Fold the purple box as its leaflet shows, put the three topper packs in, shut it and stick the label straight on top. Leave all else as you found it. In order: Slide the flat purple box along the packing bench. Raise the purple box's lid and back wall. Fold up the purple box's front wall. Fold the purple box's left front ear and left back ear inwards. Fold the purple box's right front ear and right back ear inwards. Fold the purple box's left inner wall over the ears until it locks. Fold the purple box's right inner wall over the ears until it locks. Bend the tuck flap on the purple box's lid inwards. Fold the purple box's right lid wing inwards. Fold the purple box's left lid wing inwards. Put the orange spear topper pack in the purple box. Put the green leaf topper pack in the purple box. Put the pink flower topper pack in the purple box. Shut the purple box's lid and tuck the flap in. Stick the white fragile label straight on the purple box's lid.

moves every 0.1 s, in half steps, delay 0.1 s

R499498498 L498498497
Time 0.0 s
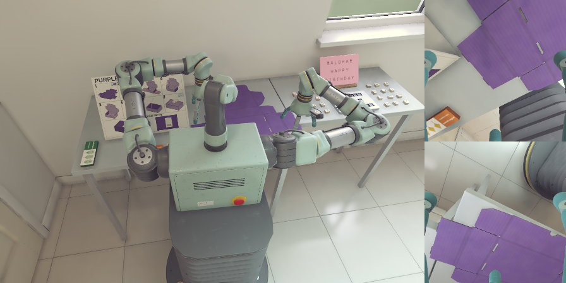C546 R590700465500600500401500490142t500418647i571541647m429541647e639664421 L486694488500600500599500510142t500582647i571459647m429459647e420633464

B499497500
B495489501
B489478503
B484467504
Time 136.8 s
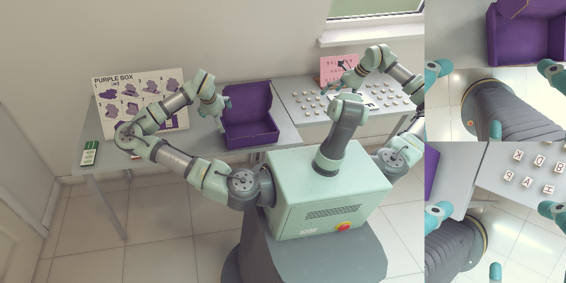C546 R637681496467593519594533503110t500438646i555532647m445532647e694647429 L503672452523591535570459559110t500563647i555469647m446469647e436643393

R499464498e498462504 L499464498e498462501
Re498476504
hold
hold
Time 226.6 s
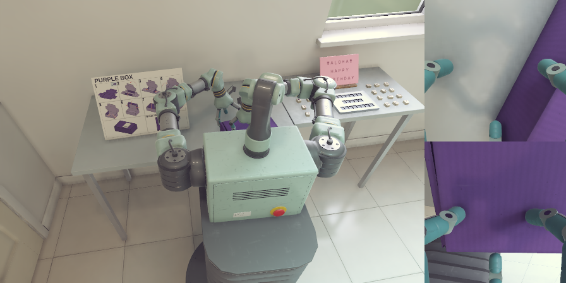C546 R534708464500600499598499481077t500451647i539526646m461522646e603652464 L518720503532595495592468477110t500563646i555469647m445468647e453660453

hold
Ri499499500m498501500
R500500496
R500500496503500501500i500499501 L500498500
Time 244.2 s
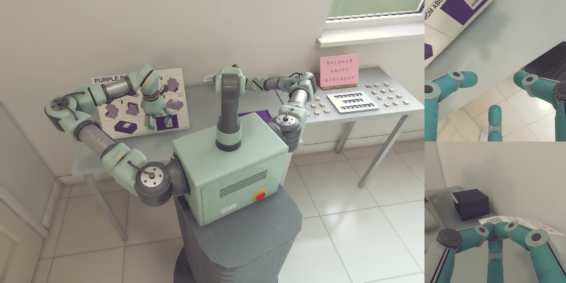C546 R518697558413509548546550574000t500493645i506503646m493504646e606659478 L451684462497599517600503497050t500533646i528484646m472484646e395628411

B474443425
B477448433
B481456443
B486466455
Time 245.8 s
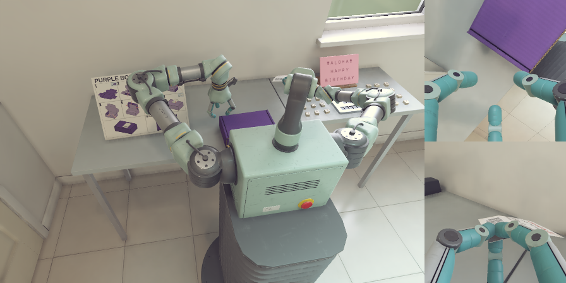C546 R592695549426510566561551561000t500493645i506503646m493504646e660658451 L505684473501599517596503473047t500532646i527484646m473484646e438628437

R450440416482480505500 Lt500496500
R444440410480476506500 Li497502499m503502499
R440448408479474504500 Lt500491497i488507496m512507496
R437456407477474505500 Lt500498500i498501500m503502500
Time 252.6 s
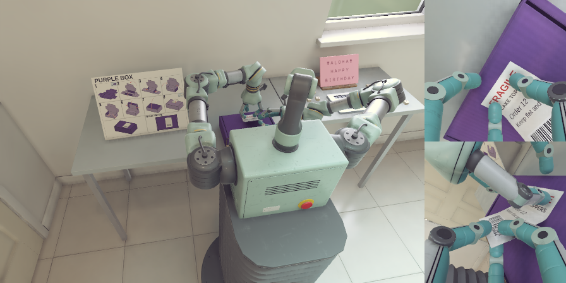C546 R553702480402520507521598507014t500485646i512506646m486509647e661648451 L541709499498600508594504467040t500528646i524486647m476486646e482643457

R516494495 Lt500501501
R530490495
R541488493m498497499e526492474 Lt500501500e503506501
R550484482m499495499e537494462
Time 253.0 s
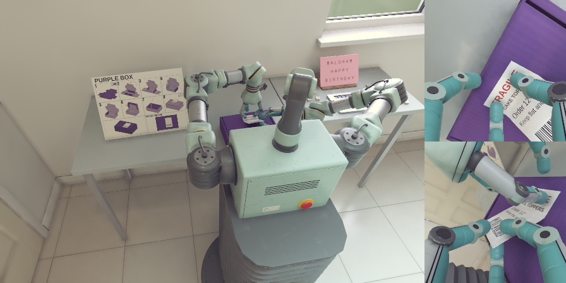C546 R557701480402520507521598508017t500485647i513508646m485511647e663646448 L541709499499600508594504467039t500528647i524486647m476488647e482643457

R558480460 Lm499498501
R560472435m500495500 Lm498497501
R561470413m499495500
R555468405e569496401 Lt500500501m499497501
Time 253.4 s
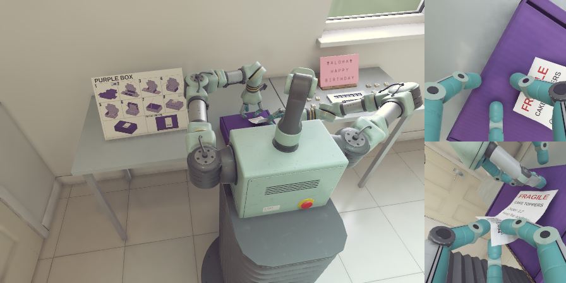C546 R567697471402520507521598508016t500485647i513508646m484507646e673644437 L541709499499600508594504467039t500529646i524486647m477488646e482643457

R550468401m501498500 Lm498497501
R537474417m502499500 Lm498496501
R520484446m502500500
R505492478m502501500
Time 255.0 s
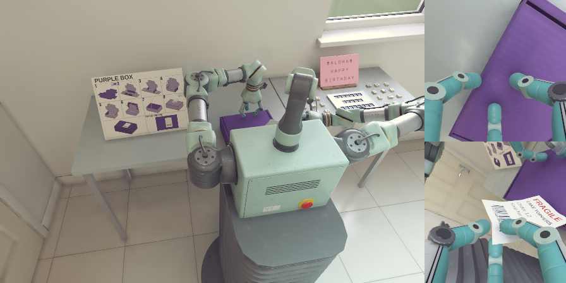C546 R573688458402521507521597508015t500485647i513508646m486509647e683643420 L541704499498600509594505467041t500528647i524486647m474484647e482640457

R462484537518492491500 L483430504499498498500i501500500
R459494543524488489500 L476434511
R462500544529486486500m500499500 L469438515497496499500t500501501
R463502543531484485500 L468444516497496499500
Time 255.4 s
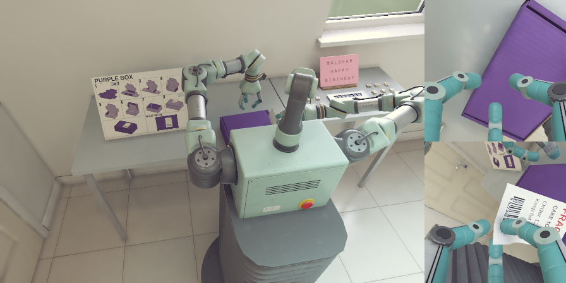C546 R566687466404527503527593524016t500485647i513508646m486509647e677638431 L537692501499600508595504468040t500528647i524486647m475486647e480632456

R466502539532484487500 L476460511m500500499
R467502538532482487500 L488478503
R467506538530482488500
R467506538530482488500
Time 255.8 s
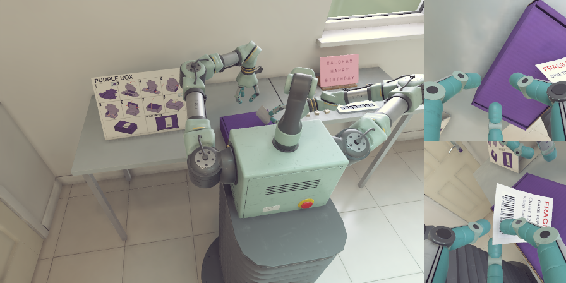C546 R561688472406533499530586541015t500485647i513508646m486508647e669634440 L535688502499600507595503469040t500528647i524486647m476486646e480629455

R467508538530482488500m501500500 L498498497
R468508535530480488500e444472550
R475514528524484489500e447476544
R481520519516488492500
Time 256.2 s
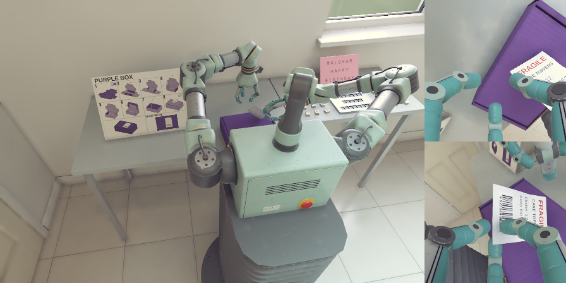C546 R556690478409540495530576558015t500485647i513508646m486508647e661630448 L535689502499600507595503469040t500528647i524486647m475486646e480629455

R491528508
R497530502501498497500
R500532496497500499500
R501534490494500499500
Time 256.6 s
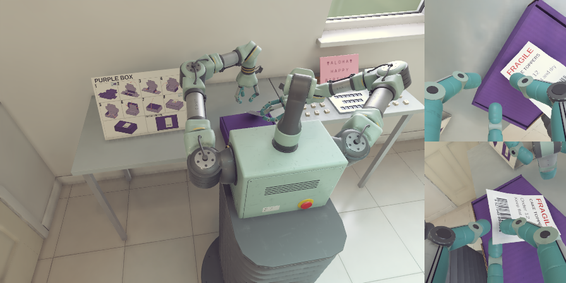C546 R556696480410542493530574560015t500485647i513508646m487508647e658631451 L535688502499600507595503469040t500528647i524486647m475486646e480629455

R501532483494500499500
R501528480494500499500
R501518483
R501508490497500499500m499500500
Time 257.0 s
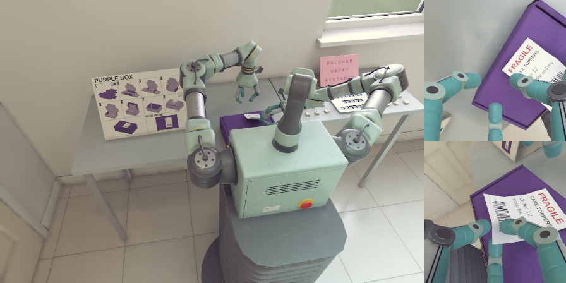C546 R556701477410542492530576558015t500485647i513508646m487508647e658635452 L535689502499600507595503469040t500528647i524486647m475486646e480629455

hold
hold
hold
R498496497502496499500 L508516490503500501500
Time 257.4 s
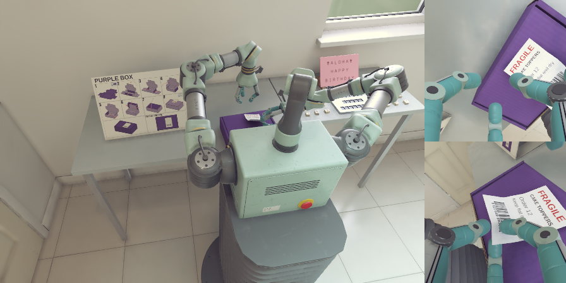C546 R556702477410543492531576557015t500485647i513508646m486508647e658635452 L535689502499600507595503469040t500528647i524486647m475486646e480629455

R497498495502494499500 L520536483506500501500
R495498496500490500500 L528554477506500501500
R495498496500490500500 L526558478506500501500e508548509
R495496496500490500500 L523560480
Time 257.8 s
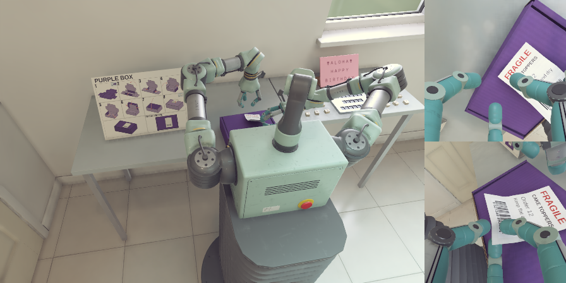C546 R556702476410543488528576559015t500485647i513508646m486508647e656634453 L539696500498600509595505469040t500528647i524486647m475486646e481634456

R497496495500490500500m501500500 L521560481
R497498495 L513548487
L506536491
L500522496
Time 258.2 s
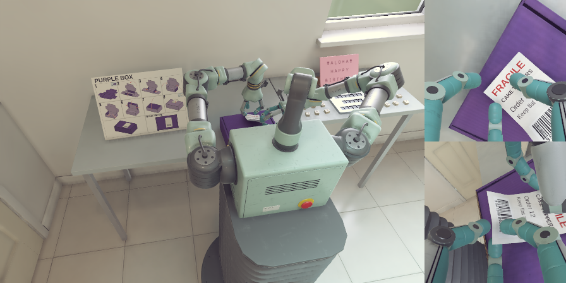C546 R555702476411543484525576560015t500485647i513508646m486508647e655634454 L542705498498599510595505470040t500528647i524486647m475486646e482641457

L500520496
L498518497
L498518497
hold
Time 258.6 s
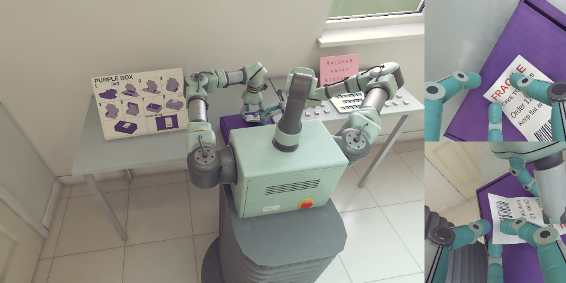C546 R555702476411543484525576560015t500485647i513508646m487508647e655634454 L542709498498599510595505469040t500528647i524486647m475486646e482643457

hold
Rm499500500
Lt500501500m500501501
hold
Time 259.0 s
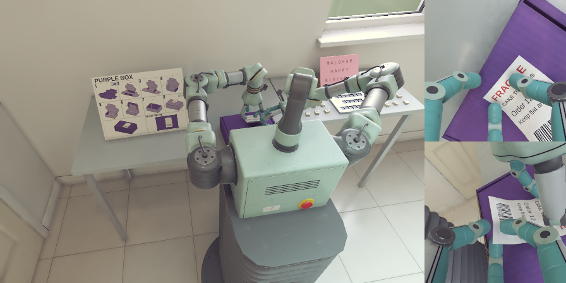C546 R555702476411543484525576560015t500485647i513508646m486509647e655634454 L542709498498599510595505470040t500528647i524486647m476486646e482643457

Rm499499500
hold
hold
Rm500499500
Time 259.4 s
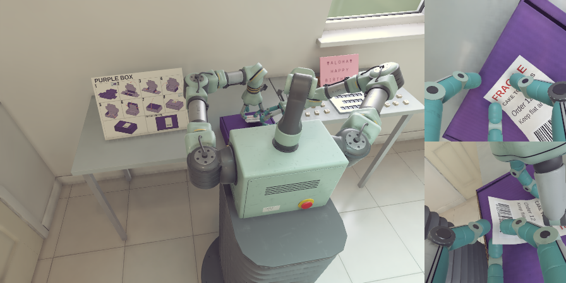C546 R555702476411543484525576560015t500485647i513508646m486508647e655634454 L542709498498599510595505470040t500528646i524486647m476486646e482643457

hold
L499502498
L496500498500498500500m500500501
L494500494500494500500
L491500494502490499500m500500501
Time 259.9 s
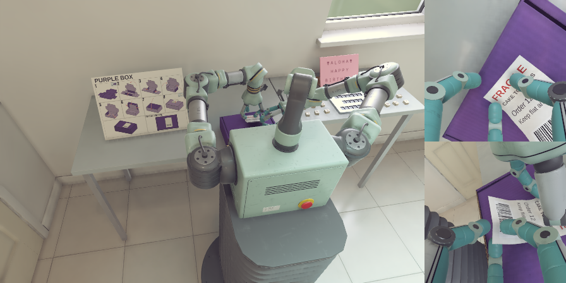C546 R555702476411543484525576560015t500485647i513508646m486508647e655634454 L542709498498600510595505470040t500528647i524486647m476486646e482643457

L490502492502490499500
L489502490502490499500
L489502490500490500500t500499500m498499501
L489502490500490500500m497499501
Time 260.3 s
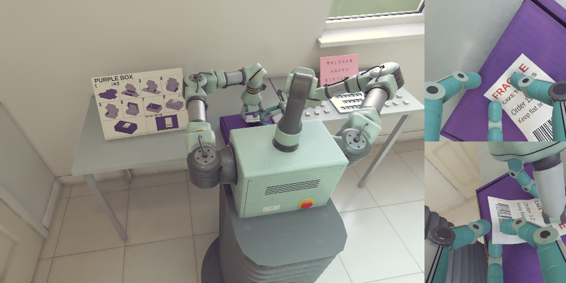C546 R555702476411543484525576560015t500485647i513508646m486508647e655634454 L541709497498599510597505475039t500529647i524486647m478487646e480643457

L493506493
Rm500499499 L494508494m496498501
Lt500498500
hold
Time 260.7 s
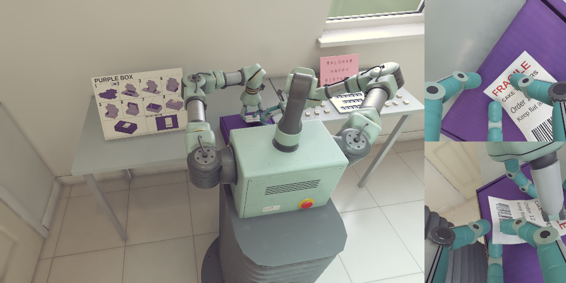C546 R555701476411543484525576560015t500485647i513508646m486508646e655634454 L540709496498599510598504479039t500529647i524486647m478487646e479643457

Lm495498502
hold
Rm500501501
Lm494498502
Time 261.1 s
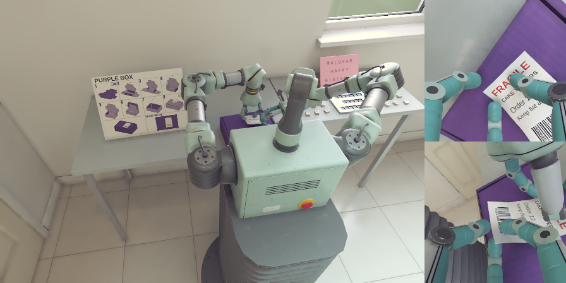C546 R556701476411542484525576560015t500485647i513508646m486507646e655634454 L540709496498599510598504479039t500528647i524486647m478486646e479643457

hold
hold
R497498499497508502500 Lm493498502
R497500499493514504500
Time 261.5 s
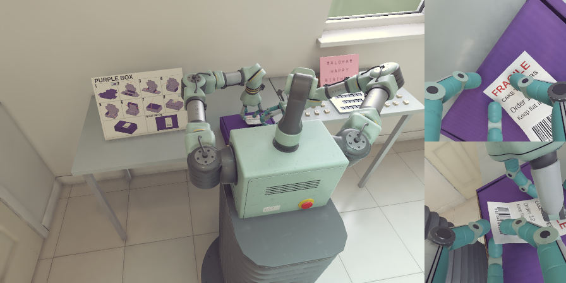C546 R555701476411542484526576560015t500485647i513508646m486508647e655634454 L540709496498599510598504479039t500528647i524486647m477486646e479643457

R498500501493520507500
R498500501491522508500 Lt500498500
R497500502491522508500 Lm493498502
R496500500491524508500
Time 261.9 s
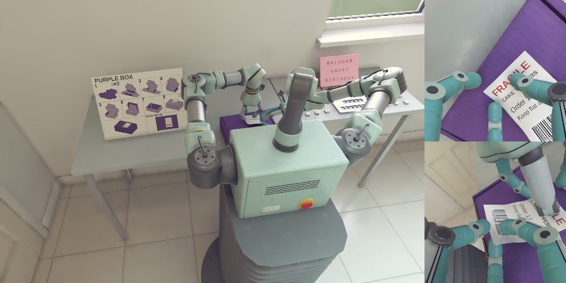C546 R555702477408538493529580552015t500485647i513508646m486508647e659638452 L540709496498599510598504479040t500528647i524486647m476486647e479643457

R496500500491522508500
R497500499491522508500
hold
R499500498497508502500 Lt500498499
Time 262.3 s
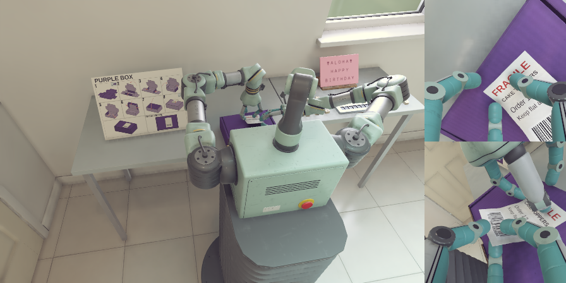C546 R555702478406533503531584544015t500485647i513508646m486508647e663644449 L540709496498599510598504479040t500528647i524486647m475486647e479643457

Lm494499501
hold
hold
hold
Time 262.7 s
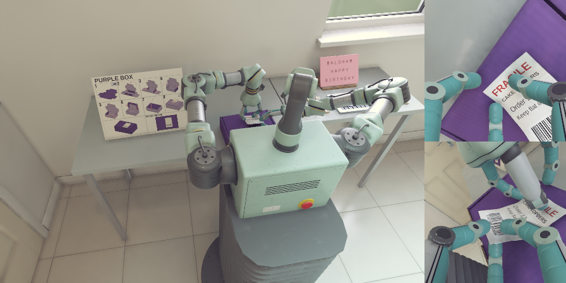C546 R555702478406533504531584544015t500485647i513508646m486508647e663645448 L540709496498599510598505479039t500526646i524486647m475486646e479643457

Rt500504500i497498500m504497500 Lm495498502
Rt500505500i496498500m505497500 Lt500501501
Rt500505500
Rt500501500i499500500m502499499 Lt500502501
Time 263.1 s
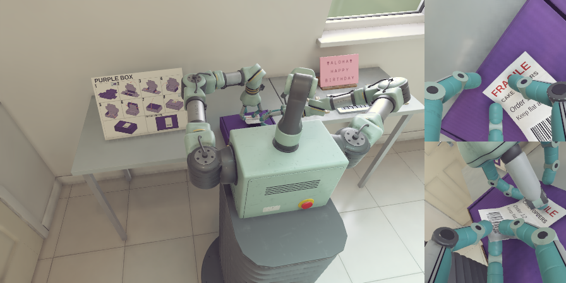C546 R555702478406533504531584544007t500489647i511506646m490506647e663645448 L540709496497599510598505479039t500526646i524486647m475486646e480643457

Rt500504498i495497498m506496497
Rt500501500i498499500m501499500 Lt500503501
Rt500503498i497498498m504498498 Lm496497503
Rt500503499m504498498
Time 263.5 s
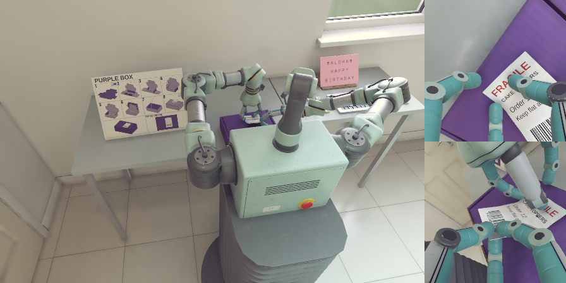C546 R555702478406533503531584544004t500490646i509505646m491505646e663645448 L540709496497599510598505479039t500526646i524486647m475486646e479643457

Ri497499499 Lt500504502
hold
Rm504497498
Lt500504501
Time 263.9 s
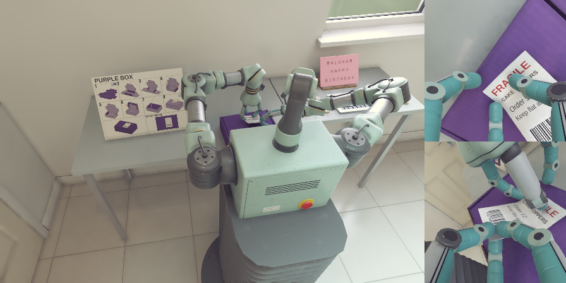C546 R555702477406533503531584544002t500491646i508504646m492505646e663645448 L540709496497599510598505479039t500527647i524486647m476487647e480643457

Ri498500499
Lm496496502
Lt500504501
hold
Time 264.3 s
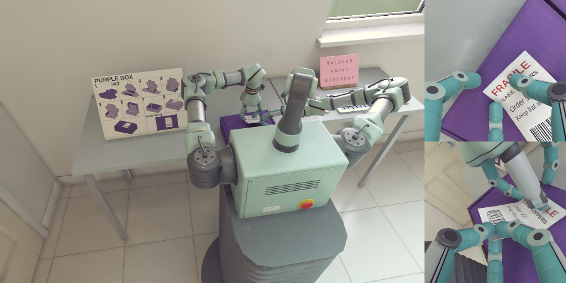C546 R555702477406533503531584544002t500491646i508504646m492504646e663645448 L540709496497599510598505479040t500528647i524486647m476487647e480643457

R497496499
R496496500 Lt500504501m496496501
hold
Lm496495501
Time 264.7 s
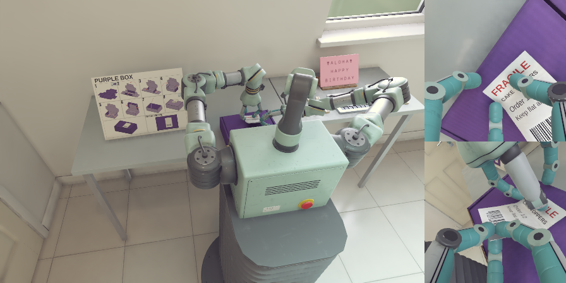C546 R555702478406533503531584544002t500491646i508504646m492504646e663644449 L540709496497599510598505479040t500528646i524486647m475486647e480643457

hold
hold
L496484498
L494460499
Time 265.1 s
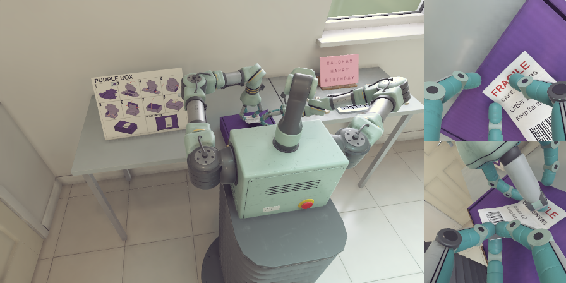C546 R555702478406533503531584544002t500491646i508504646m492504646e663644449 L540709496497599510598505479041t500528647i524486647m475485647e479643457

R498498497 L493440507498504501500
R498494497501500502500 L490430514496508500500t500498499m502502499
R497482502502498506500 L486436526493514497500t500497499m503504499
R496468512502496511500 L483444533491516497500
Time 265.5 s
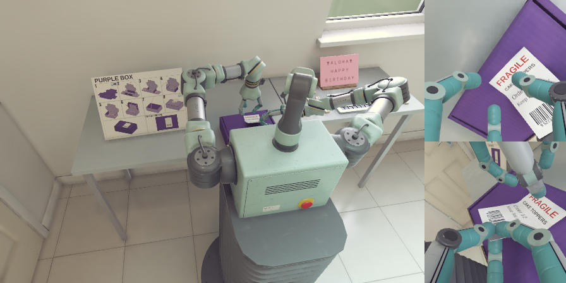C546 R555701478405532503530585544001t500491646i508504646m492505646e663645448 L539699499498600508597504475043t500530647i524486647m473484647e480636456

R494458520501496513500 L484462527493512497500
R492456524500498514500 Lm502501500
R490462525494500513500
R491472520488500510500 L500498496m501500500
